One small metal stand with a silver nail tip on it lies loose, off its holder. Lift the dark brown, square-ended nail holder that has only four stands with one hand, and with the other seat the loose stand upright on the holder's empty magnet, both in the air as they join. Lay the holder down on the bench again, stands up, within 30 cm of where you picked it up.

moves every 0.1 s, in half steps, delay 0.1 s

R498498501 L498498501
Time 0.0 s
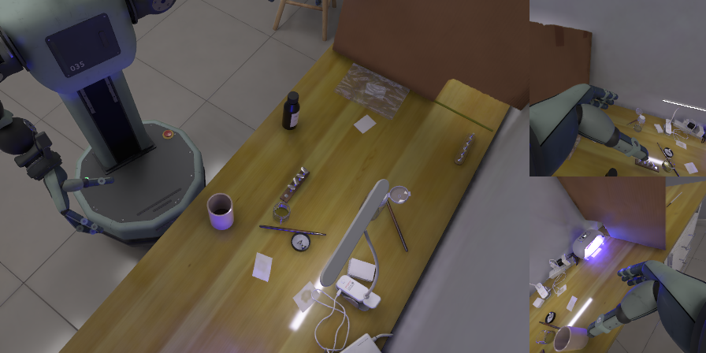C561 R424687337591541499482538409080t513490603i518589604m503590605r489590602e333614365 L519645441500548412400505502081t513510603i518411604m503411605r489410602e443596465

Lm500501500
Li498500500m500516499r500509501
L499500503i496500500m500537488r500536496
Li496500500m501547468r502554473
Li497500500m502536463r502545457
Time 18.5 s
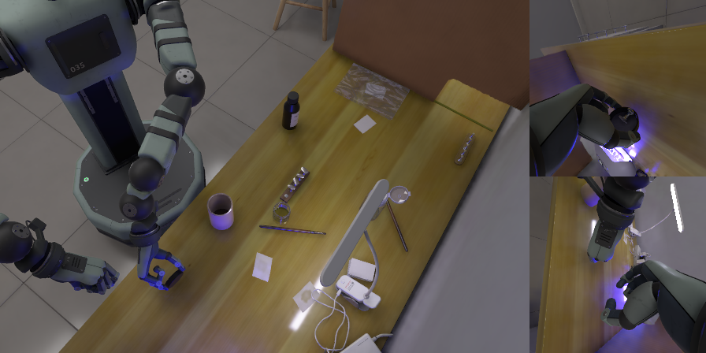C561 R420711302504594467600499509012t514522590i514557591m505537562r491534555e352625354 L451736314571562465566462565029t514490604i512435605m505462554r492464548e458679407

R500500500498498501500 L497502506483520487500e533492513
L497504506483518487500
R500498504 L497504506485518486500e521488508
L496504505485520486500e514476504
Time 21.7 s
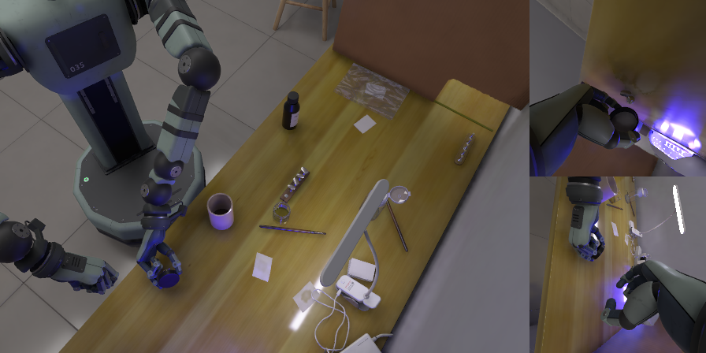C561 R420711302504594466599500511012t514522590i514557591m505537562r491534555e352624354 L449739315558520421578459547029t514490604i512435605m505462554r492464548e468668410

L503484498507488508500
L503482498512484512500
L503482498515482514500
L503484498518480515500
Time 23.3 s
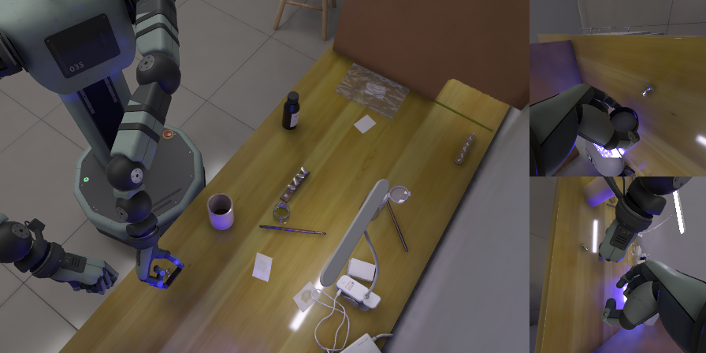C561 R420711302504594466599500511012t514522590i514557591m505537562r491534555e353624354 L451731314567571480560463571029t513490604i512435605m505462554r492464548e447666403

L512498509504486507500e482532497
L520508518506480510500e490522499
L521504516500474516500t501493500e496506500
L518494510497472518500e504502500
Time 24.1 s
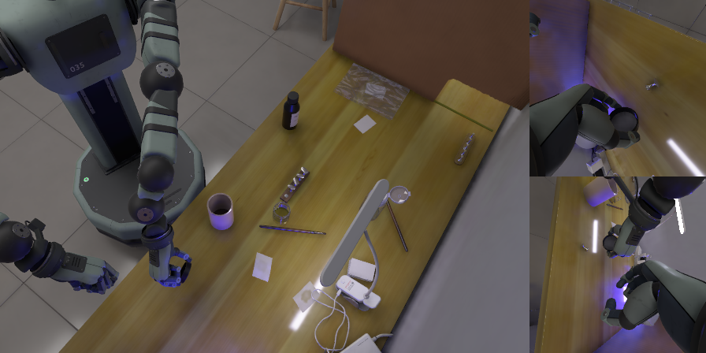C561 R420711302504594466599500511012t514522590i514557591m505537562r491534555e352624354 L458731316554584500537476590029t513490604i512435605m505462554r492464548e448672403

L519494509494472517500e511500503
L518496510494472517500e509500504
L520496511496470516500e508502502
L520494511496470516500e508500502
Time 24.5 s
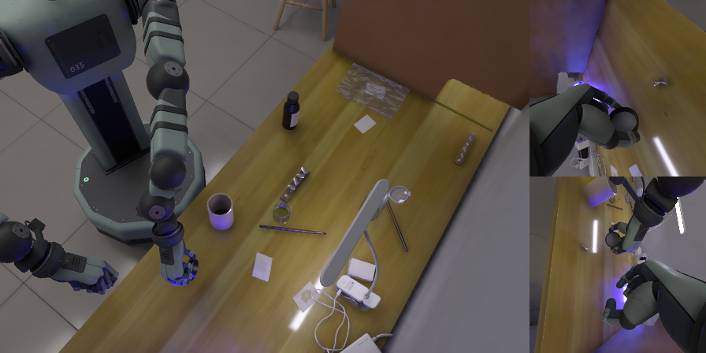C561 R420711302504594466599500511012t514522590i514557591m505537562r491534555e352624354 L462730317542591507519483597029t513490604i512435605m505462554r492464548e451672404

L519496512494470517500e511498503
L519494512494470517500e511498503
L520494511494472517500
L520494511496472516500
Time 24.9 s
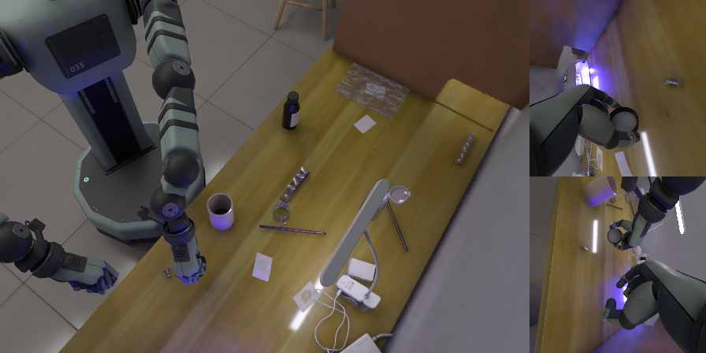C561 R420711302504594466599500511012t514522590i514557591m505537562r491534555e352624354 L466729318527596512498488599029t513490604i512435605m505462554r492464548e454672405

L519494512496470516500
L519494512493470516500
L520496514493470516500
L520498514496470516500
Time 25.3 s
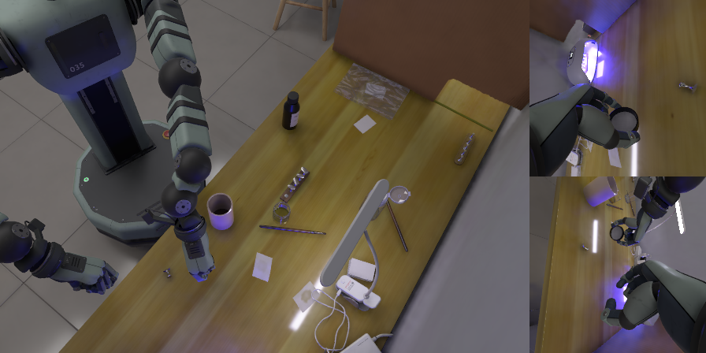C561 R420711302504594466599500511012t514522590i514557591m505537562r491534555e352624354 L470729320511599512477491597029t513490604i512435605m505462554r492464548e457671406

L519496512496472516500
L519494512494472517500
L519496512494470517500
L521496513494470517500
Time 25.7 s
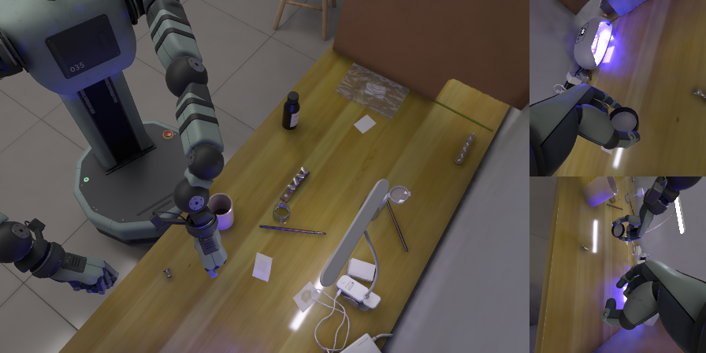C561 R420711302504594466599500511012t514522590i514557591m505537562r491534555e352624354 L473728321496599510457489589029t513490604i512435605m505462554r492464548e461672407

L520496514494470517500
L520496514496470516500
L520496514495472515500
L525498515492470514500
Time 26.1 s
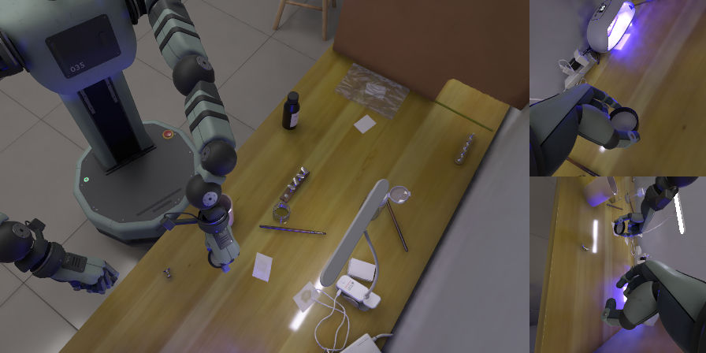C561 R420711302504594466599500511012t514522590i514557591m505537562r491534555e352624354 L478728323481598503439486578029t513490604i512435605m505462554r492464548e464672408

L533500517490470511500e531512517
R502498503 L544502520488470507500e539516523
R504498507 L552504521486470504500e548528530
R513500511500498500500 L556508525482470501500e548534539
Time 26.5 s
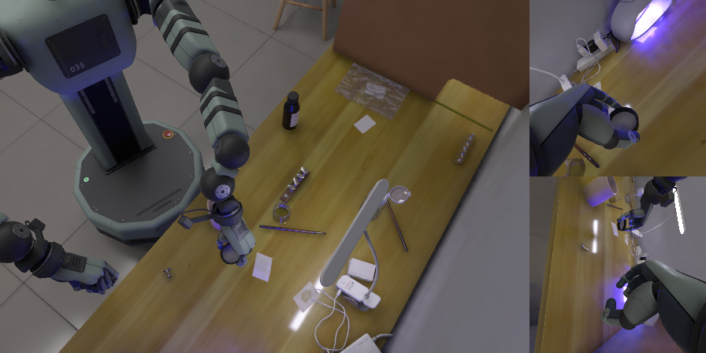C561 R420711302504594466599500511012t514522590i514557591m505537562r491534555e352624354 L486728325475596490423486563029t513490604i512435605m505462554r492464548e472675413

R523504515500494500500 L559506526481470499500e548534542
R532506518500492500500 L561508525484470500500e538532538
R539508523500492500500 L560508523484470500500
R543508526500490500500 L560508523483470498500
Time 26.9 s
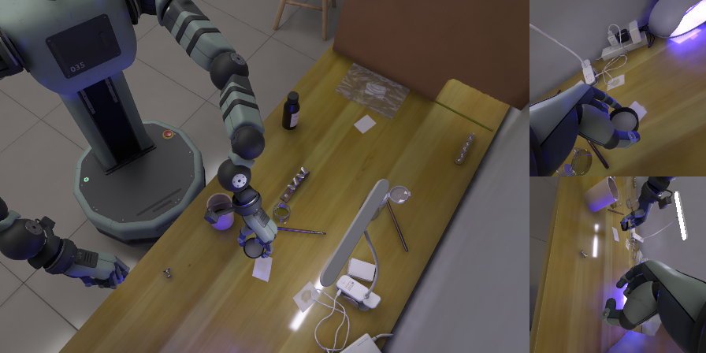C561 R426712305505594466599500515012t514522590i514557591m505537562r491534555e355625354 L499730329479594473411493545029t513490604i512435605m505462554r492464548e483683422

R543510526498490501500 L558508524483470498500
R545508525498490501500 L558508524483470498500
R546510526500490500500 L558508524483470498500
R546508526500490500500 L560508523482470501500
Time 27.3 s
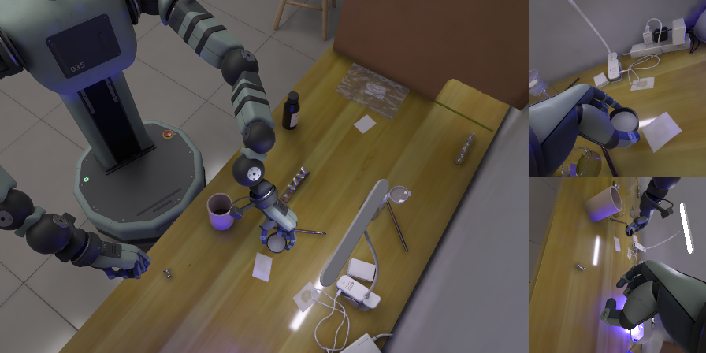C561 R438715311508594467597501524012t514522590i514557591m505537562r491534555e365627354 L514733334489589455402499521029t513490604i512435605m505462554r492464548e490689431

R542508524500490500500 L556508520484470500500
R538508522499492498500 L551508519486474499500e504518514
R532508518500494500500 L542506517487478498500
R521504513500494500500 L528504512490484499500
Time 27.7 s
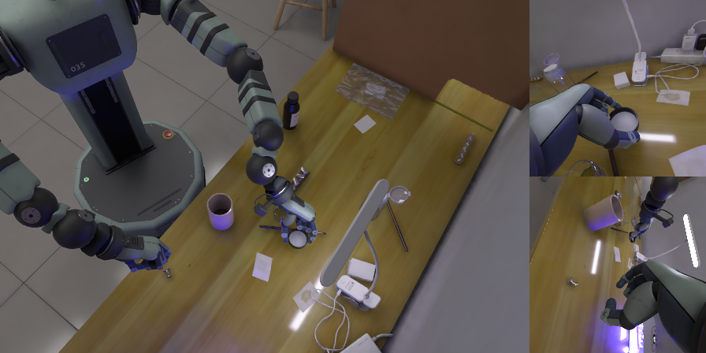C561 R446717315510594467596501529012t514522590i514557591m505537562r491534555e370629354 L525735337498584445400500503029t513490604i512435605m505462554r492464548e491691435

R512502509 L516500507495490499500
L506500506497496499500t502493499
hold
hold
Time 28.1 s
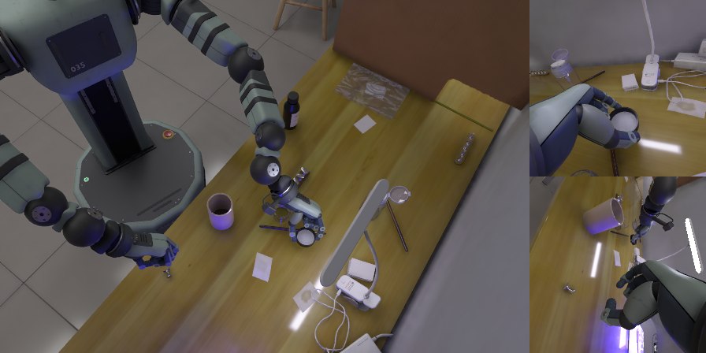C561 R448718317510594467595501531012t514522590i514557591m505537562r491534555e372631354 L529735338502581442400500496029t514490604i512435605m505462554r492464548e492693436

hold
hold
Lt499493500
R496498500 L496498500
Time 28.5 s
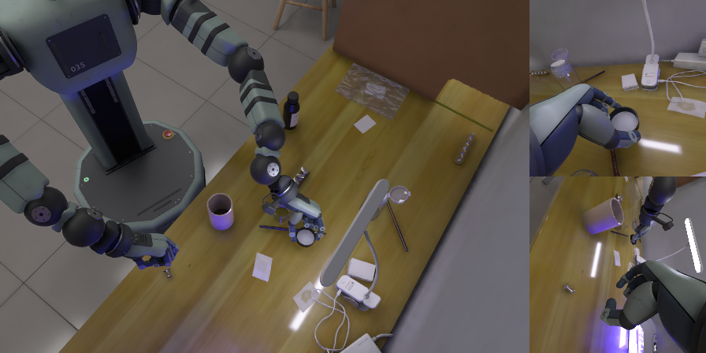C561 R448718317510594467595501531012t514522590i514557591m505537562r491534555e372631354 L529735338502581442400500496029t515490604i512435605m505462554r492464548e492693436

hold
L497498502
hold
hold
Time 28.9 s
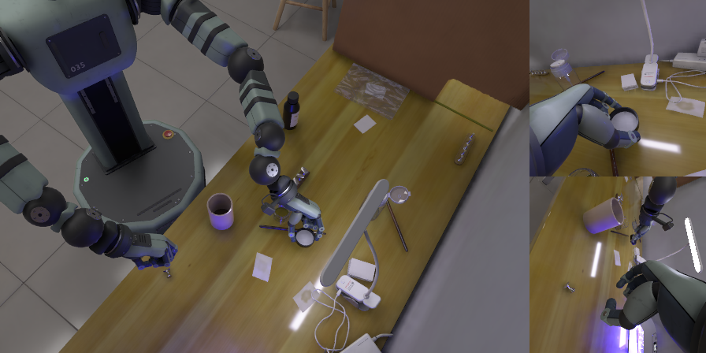C561 R448718316510594467595501531012t514522590i514557591m505537562r491534555e372630354 L529735337502581442400500497029t514490604i512435605m505462554r492464548e492693436

R500506500500498500500 L497502502
R501514502500494500500 L497508502
R501528502502490499500 L497518502
R503540501502486499500 L497522502
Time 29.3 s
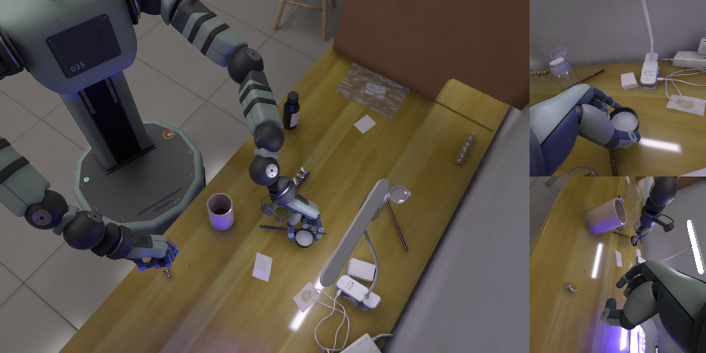C561 R448721316512594468594500535012t514522590i514557591m505537562r491534555e373634353 L528737338502581442400500497029t514490604i512435605m505462554r492464548e491694436

R503550501499482498500 L496524500
R504554502499480498500 L497522502503500501500
R504550502500480500500 L498516501
R504542502500484500500 L498512501500500500500
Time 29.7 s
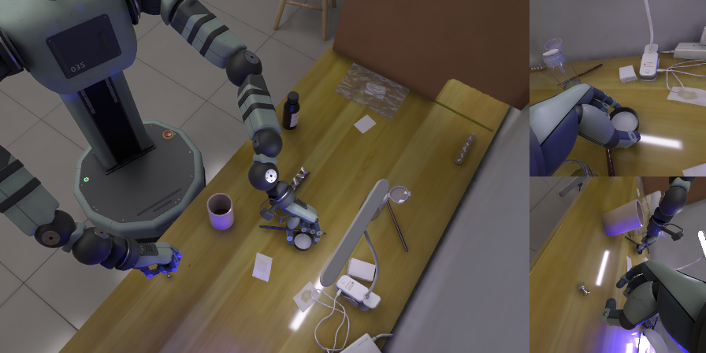C561 R449731316516594470589500547012t514522590i514557591m505537562r491534555e375641350 L528742338502582443400500496029t514490604i512435605m505462554r492464548e491695436

R501530502500488500500 L497508502
R501518502 L498504504
R499508503499498498500
hold
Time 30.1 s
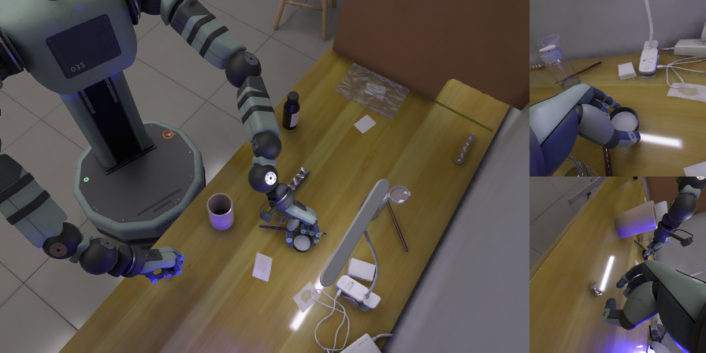C561 R450738316518594471585500553012t514522590i514557591m505537562r491534555e378648348 L528744338502582442400500497029t514490604i512435605m505462554r492464548e490695435

R498498501
hold
Lt500495500i501505500
L498498501t500498500i500502500
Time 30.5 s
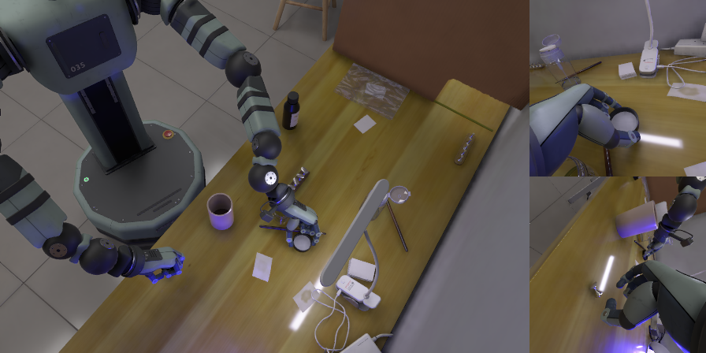C561 R450738316519594471585500553012t514522590i514557591m505537562r491534555e377649348 L528744338502582442400500496029t514490604i512435605m505462554r492464548e490695435

Lt500501500i500499500
hold
Lt500501500i500499500
Lt500501500i500499500
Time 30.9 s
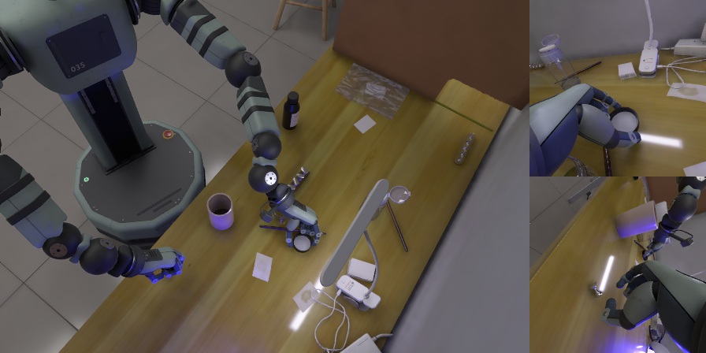C561 R450738316518594471585500553012t514522590i514557591m505537562r491534555e377649348 L528744337502582442400500496031t514492605i512433605m505462554r492464548e490695435

Lt500503500i500497500
Lt500506500i500493500m500501502r500501502
Lt499505500i500493500m500501504r500501504
Lt499502500m500500505r500502505
